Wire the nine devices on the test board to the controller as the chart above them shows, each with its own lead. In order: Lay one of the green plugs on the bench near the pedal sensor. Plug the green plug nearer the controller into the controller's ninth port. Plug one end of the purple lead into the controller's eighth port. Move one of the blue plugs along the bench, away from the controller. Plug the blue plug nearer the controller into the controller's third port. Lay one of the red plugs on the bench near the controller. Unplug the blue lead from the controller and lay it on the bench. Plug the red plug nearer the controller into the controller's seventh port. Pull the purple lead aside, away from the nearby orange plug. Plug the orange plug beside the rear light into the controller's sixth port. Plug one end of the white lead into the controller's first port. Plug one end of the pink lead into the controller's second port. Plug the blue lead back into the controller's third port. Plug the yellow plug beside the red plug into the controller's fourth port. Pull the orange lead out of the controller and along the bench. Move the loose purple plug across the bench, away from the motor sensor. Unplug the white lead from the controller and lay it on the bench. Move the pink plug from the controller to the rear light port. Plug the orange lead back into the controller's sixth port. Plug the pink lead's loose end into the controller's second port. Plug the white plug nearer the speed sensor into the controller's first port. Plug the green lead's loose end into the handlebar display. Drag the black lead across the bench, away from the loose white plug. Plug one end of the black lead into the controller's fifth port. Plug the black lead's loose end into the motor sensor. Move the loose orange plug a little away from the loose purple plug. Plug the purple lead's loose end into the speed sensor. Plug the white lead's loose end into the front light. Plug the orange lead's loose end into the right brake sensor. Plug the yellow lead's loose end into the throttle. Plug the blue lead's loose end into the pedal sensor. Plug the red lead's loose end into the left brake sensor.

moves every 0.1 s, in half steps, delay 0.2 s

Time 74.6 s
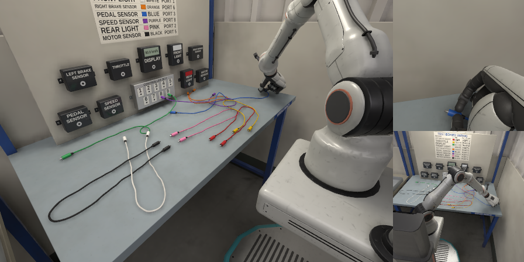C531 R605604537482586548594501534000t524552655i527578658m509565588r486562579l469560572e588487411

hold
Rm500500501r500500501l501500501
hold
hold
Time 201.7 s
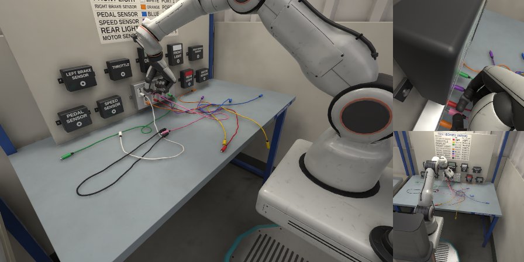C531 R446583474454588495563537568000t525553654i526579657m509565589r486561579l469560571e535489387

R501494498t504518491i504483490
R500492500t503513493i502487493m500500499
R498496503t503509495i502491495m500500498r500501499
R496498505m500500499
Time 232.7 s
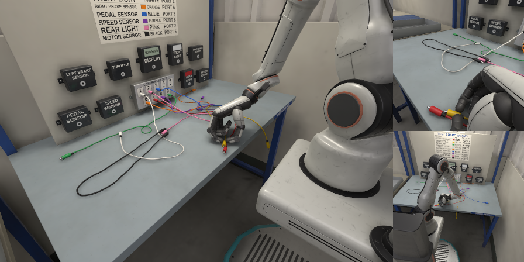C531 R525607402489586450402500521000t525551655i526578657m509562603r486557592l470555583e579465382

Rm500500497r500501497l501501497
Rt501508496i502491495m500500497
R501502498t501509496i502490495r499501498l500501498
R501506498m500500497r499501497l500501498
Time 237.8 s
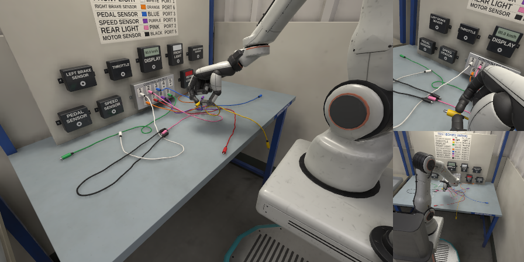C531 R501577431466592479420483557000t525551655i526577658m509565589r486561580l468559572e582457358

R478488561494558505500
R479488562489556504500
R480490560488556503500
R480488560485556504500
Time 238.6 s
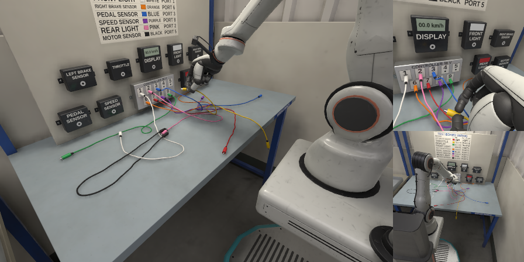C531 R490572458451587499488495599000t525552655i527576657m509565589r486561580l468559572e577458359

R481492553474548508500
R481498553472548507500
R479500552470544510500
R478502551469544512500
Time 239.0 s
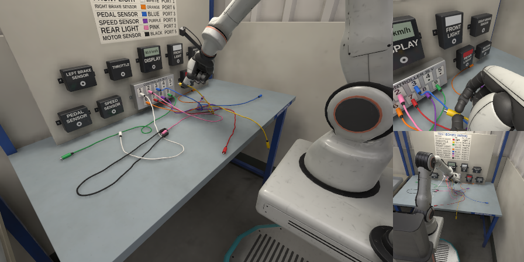C531 R485570468446584501521513597000t525552655i527576657m509565589r486561580l468559572e571460366

R474508548469540512500
R468512546469536515500
R463520543472530514500
R457530535481516509500
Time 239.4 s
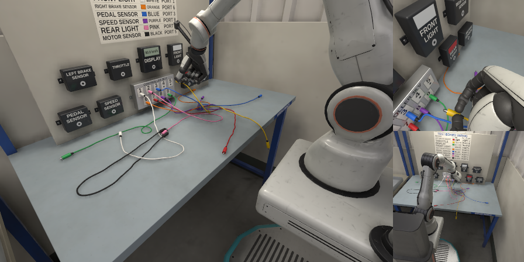C531 R479571479439579499548537579000t525552655i527576657m509565589r486561580l468559572e563466376

R454536528491506506500
R461532519498500503500t504521488i503482489r500500499
R477518508
R492506501
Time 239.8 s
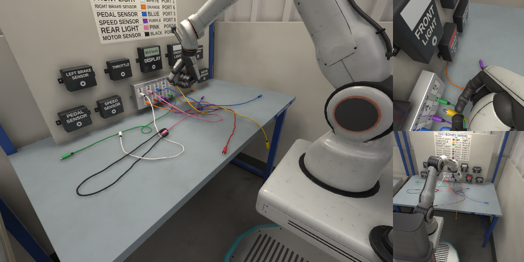C531 R469578487433574496556553564000t525552655i527576657m509565589r486561580l468559572e554476388

hold
Rt503516491i503487492m500500499
Rt503512493i502491495m500500498r499501498l500501499
Rt502511494i501492496m500500499r499501499
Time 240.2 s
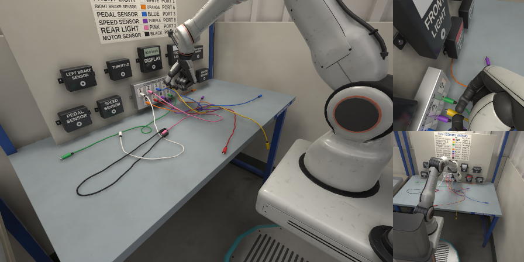C531 R466580489433574496555553564000t525552655i526576657m509565589r486561579l468559572e552479390

Rl501500500
R501496498m500500501r500500501
hold
hold
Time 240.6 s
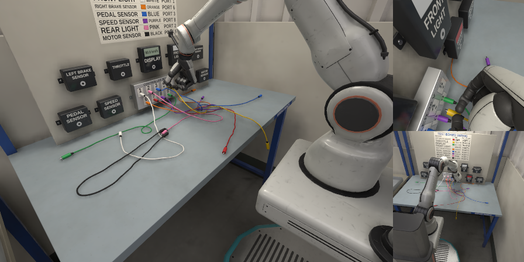C531 R466580489433574496555553564000t525552655i526577657m509565587r485562578l468560571e552479390

hold
R496500505496496495500
R489500512492492491500
R486502515490492490500t502512494i502491495l501500501
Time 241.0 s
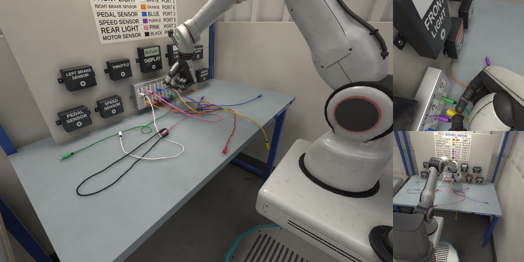C531 R466580489433574496555553564000t525552655i526577657m509565588r486562579l469560571e552478390

R488502513492494491500t502514493i502489494m500499501
R491500508496496495500t503516492i503487493
R494498505t503518490i503485491
R495498504t503517491i503486492
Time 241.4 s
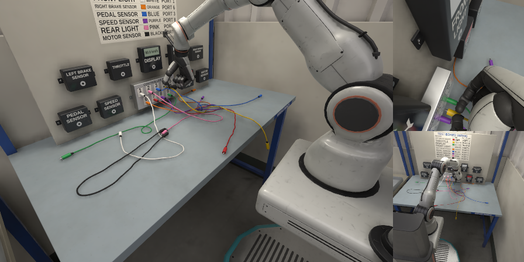C531 R463581491439578487556553564000t525552655i526577657m509564589r485562579l469560572e548485395

R495498504t502513493i501490495m500501499r500500499l500500499
R496498502t502511494i500491496
Rt502513493i499489494
R497498500t504515492i502487493l501500501
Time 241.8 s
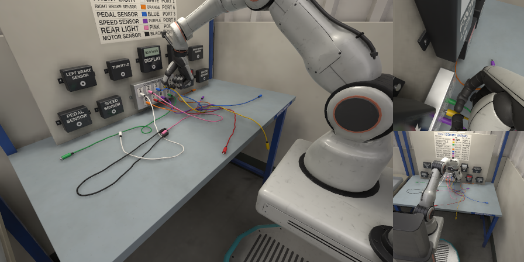C531 R462581492439579487555553564000t524552655i528577658m509564588r486562579l468560572e547488397

Rt503514492i502488493
Rt504515492
Rt504517491i503486492m500499501
Rt505520489i504483490
Rt505522487i504481488
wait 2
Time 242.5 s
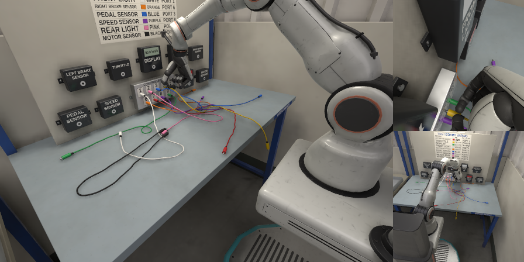C531 R462581492439578487555553564000t524552655i526577658m509564589r486562579l468560572e547488397

R497498500
R496498502
R493496502
R492496504500500500500
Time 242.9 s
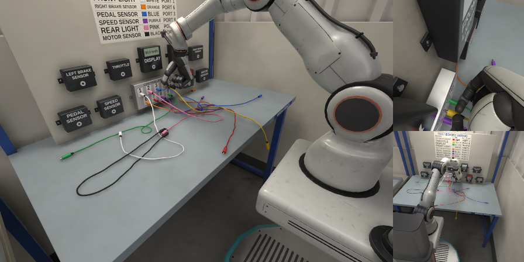C531 R462581493439579487555553564000t524552655i526577658m509564589r486562579l468560572e547488397

R489496504
R488496506
R488496506500502500500
R488496506
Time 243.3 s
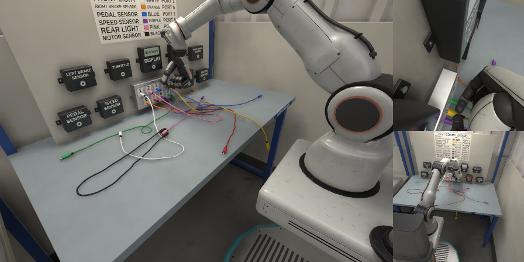C531 R461581493440579487556553564000t524552655i526578658m509564589r486562579l468560572e546489397

R489496504
R488494506
R487494508500500500500t503520489i504480487
hold
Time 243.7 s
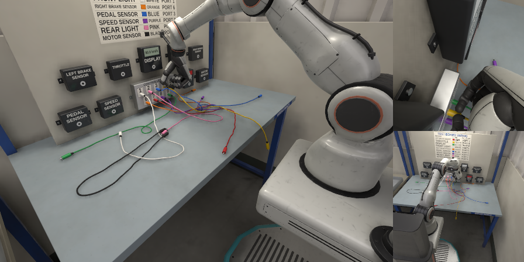C531 R460582494440579487557554563000t524552655i526578658m509564589r486562579l468560572e545491398

R491494506502500501500
R495494504
R497496500502498501500
hold
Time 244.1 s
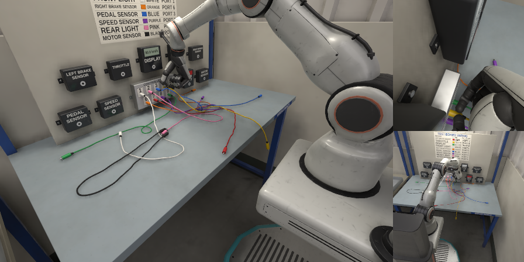C531 R459581494440579487557554562000t522552655i526578658m509564589r486562579l468560572e545491398

R497496500502498501500
hold
hold
R500496500t504518491i504481488
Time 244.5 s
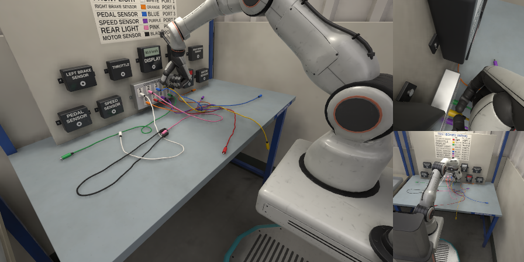C531 R460582494439578487556554563000t522552655i526578658m509564589r486562579l468560572e545491398

Rt504516492i503483489
R501496498502498501500t504513493i503485491
R500494497t503512494i499487492
R499494494t504511495i496488493
R502498494500498500500t504510495i500489493
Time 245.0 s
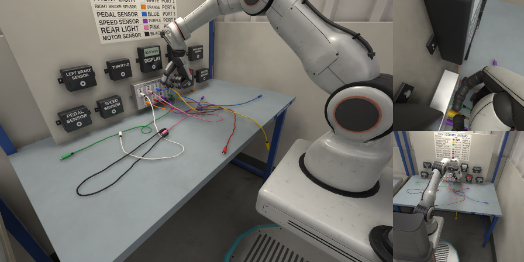C531 R460582494439578488556554563000t522552655i533577658m509564589r486562579l468560572e545490398

hold
Rt502510495i501490494
Rt501507497i501492496
Rt500503499i500497499
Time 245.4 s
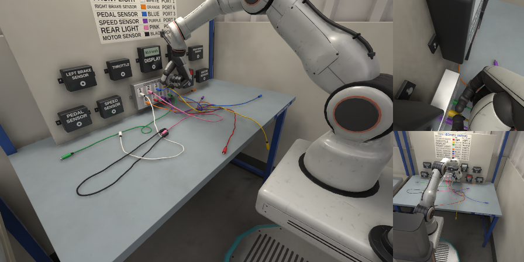C531 R460581494439578487555554564000t524551655i526578658m509564589r486562579l468560572e546490398

Rt500499500i500501500l500500501
Rl500500501
Rt500497500i500503500l501500500
Rt500497500i500503500l501500500
Rt500494500i500507500m500499503r500499502l501499501
Ri499508499m500499508l500500504
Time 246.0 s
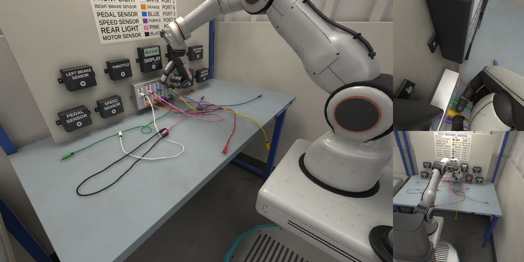C531 R460581493439578487555554564001t524549655i526580658m509564589r486562579l468560572e546489398

Rt501498500i499505499m500498510r500497508l501499505
Rt501500499i499502499m499499510r500498505l501497508
Rm499500507r500498509
Rm500500503r500499507l500499503
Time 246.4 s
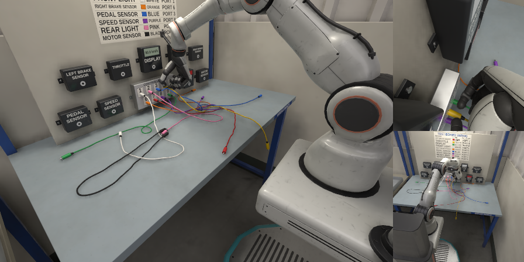C531 R460581493439578487555554564009t524545655i525588657m509562598r486559585l469558577e546489398

R503494500t500501500m500500503r500499506l501500502
R517482500501500498500l501500502
R538468503504500498500l501500502
R563470509515496494500m500501501l501499502
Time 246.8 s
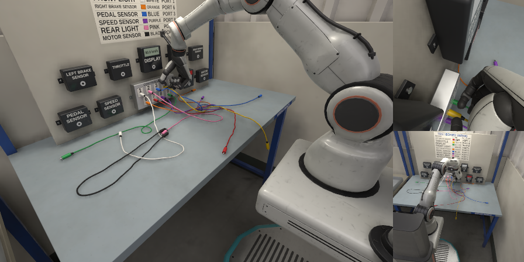C531 R460581494439578487555553564008t524545654i525589657m509561604r486557593l469556582e546489398

R582484513527492487500t500498500i500501499
R581506515536490482500
R572524514540488480500
R554538508536490482500
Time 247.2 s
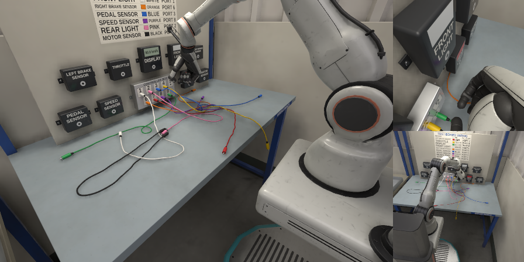C531 R475577497445583497556540573009t524545655i525589656m509562605r486557594l470555585e552481393

R542544504532492484500
R527544500527494487500
R520546497523494489500
R509554492519496491500
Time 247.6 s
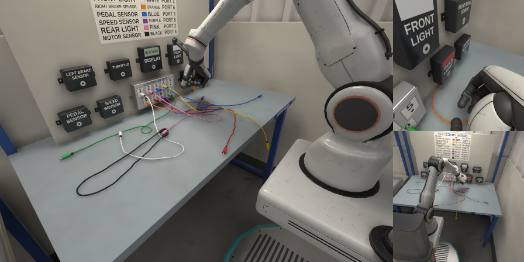C531 R487585500455588514553513584010t524544655i525590656m509562606r486557594l470555585e556475388

R498558489512498494500
R491552488507500498500
R488540489
R492520491
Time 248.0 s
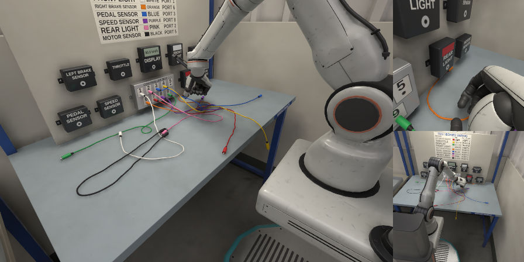C531 R488597499460589523550500587010t524544655i525590656m509562606r486557594l470555585e553478389

R498506496
hold
hold
R500504510t500499500i500501500
R497512520
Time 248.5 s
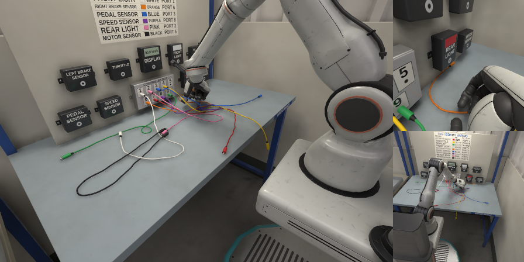C531 R487601498460588524551500586010t524544655i525590656m509562606r486557594l470555585e550480390

R496516522500498500500
R496514519
R498512513
R500514507
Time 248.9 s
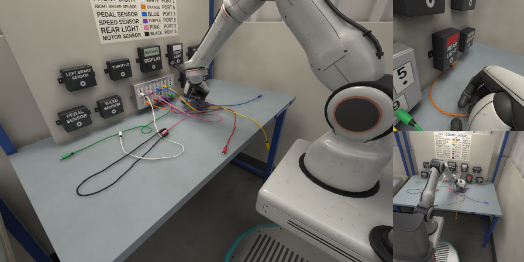C531 R486603502460588523550500587012t524543654i525591656m509562606r486557594l470555585e549483393

R500512503
R500508503
R499504502
R500502500
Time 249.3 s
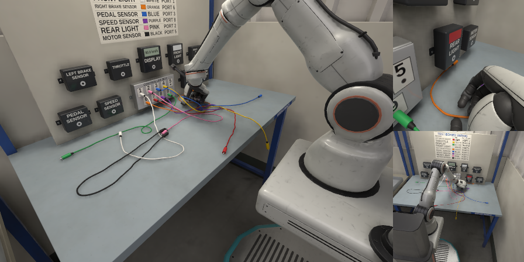C531 R486607504460588523550500587012t524543654i525591656m509562606r486557594l470555585e548486396

R501502498
Rt500502501i500498501
Rt500505501i500496501
Ri500495500
Ri500495500
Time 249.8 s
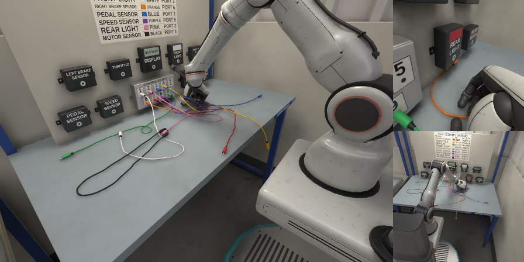C531 R486607504459588524550500587010t525544654i525589656m509562606r486557594l470555585e548486396

Rt499502500i500495500
Rt499502500i500495500
Rt499503500i501495500
Rt499503500i501495500
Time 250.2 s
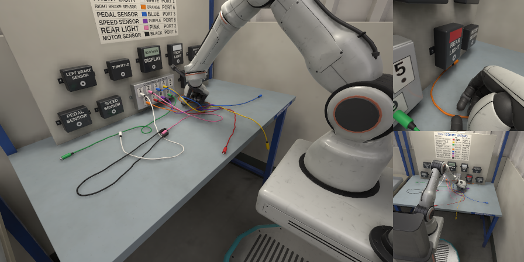C531 R485607504459588524550500587002t525549655i525583657m509562605r486557594l470555585e548486396

Rt499503500i500495500
Rt499503500i500495500
Rt499504500i500495500
Ri501495499
